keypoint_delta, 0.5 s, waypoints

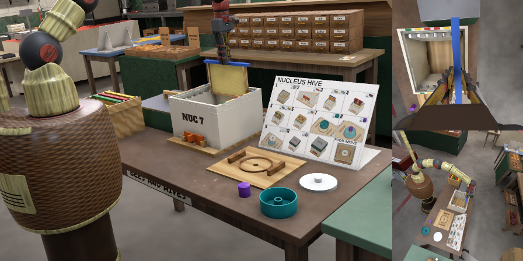R 89 343 1785, 0 100 0, 73 0 68, 18. Base. Camera 676, -4 35 94, 99 12 0

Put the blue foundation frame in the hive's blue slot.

R502595502503499502489501490 B500500500
